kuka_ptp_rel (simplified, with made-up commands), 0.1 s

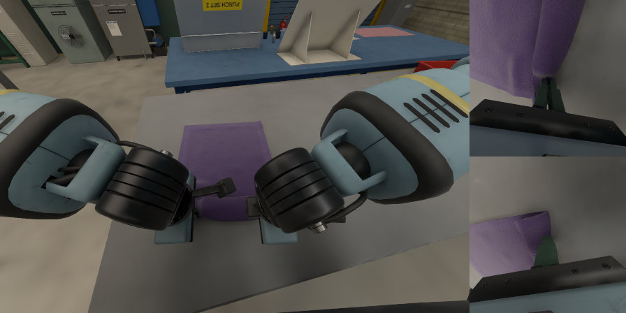R joints 145 24 -108 136 -99 76 22, 380 -76 18, 28 0 -96, -96 -1 -28, 0. L joints 141 27 -104 136 79 -80 19, 389 84 20, 28 0 -96, -96 1 -28, 5. Torso joints 281. Base. Head -3 48. Camera 229 -4 380, 67 -3 -74, -5 -100 0

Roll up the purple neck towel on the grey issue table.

R: PTP_REL {A1 0.19, A2 0.30, A3 0.54, A4 -0.29, A5 1.33, A6 -0.02, A7 -0.85}
R: GRIP(38.0)
L: GRIP(2.8)
